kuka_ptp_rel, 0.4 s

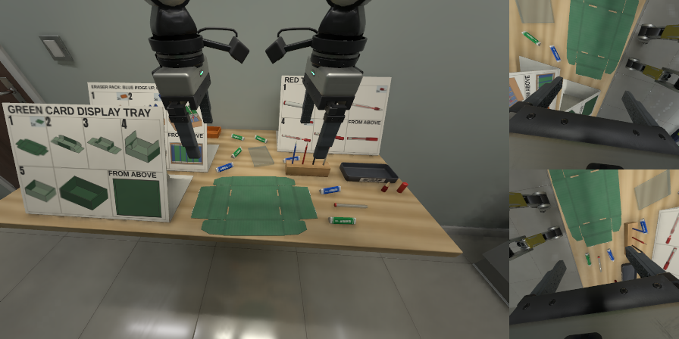R joints 138 28 -119 97 126 -81 -33, 429 -114 252, 9 0 -100, 100 0 9, 110. L joints 137 27 -118 97 127 -81 -32, 430 106 252, 9 0 -100, -100 0 -9, 110. Torso joints 380. Base. Head 0 40. Camera 125 0 412, 77 0 -64, 0 -100 0

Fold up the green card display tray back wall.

R: PTP_REL {A1 -1.16, A2 -0.20, A3 -0.13, A4 2.80, A5 -0.86, A6 2.13, A7 2.44}
R: GRIP(70.0)
L: PTP_REL {A1 -3.19, A2 0.04, A3 0.00, A4 0.03, A5 -1.18, A6 3.11, A7 0.30}
L: GRIP(70.0)
SET_base({forward 0.0, left 0.0, turn_left -0.07})
